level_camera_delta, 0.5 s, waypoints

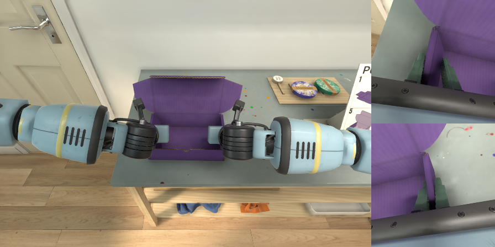R 122 488 382, 1 71 71, 100 0 -2, 9. L -103 484 382, 0 71 70, 100 0 -1, 30. Base. Head 0 50. Camera 526, 0 76 65, 100 0 0

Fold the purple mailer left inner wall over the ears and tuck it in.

R501510500499501500497 L492506502499499500487 B500500500
